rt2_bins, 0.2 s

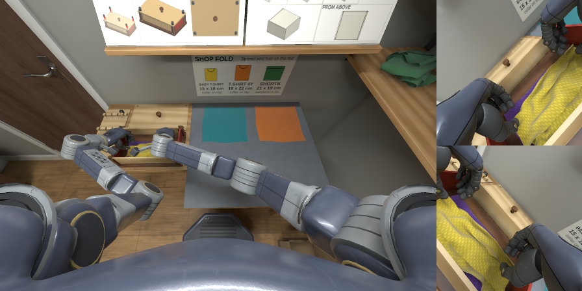R 484 253 68, 9 4 -99, 94 34 10, 18, tips 16 32 123, 20 64 124, 4 66 125, -13 68 122, -28 70 109. L 483 429 68, 10 -3 -99, -96 26 -10, 20, tips 15 -30 124, 21 -65 125, 4 -66 125, -13 -68 122, -27 -69 110. Base. Head 0 60. Camera 100 2 724, 50 0 -87, 0 -100 0

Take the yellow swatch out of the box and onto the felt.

0 128 129 126 122 140 121 213 128 126 129 128 129 128 128 128 128 128 128 128 128 128 128 129 128 127 132 140 129 188 128 131 129 128 126 129 128 126 128 128 128 128 128 128 128 128 128 128 128 128
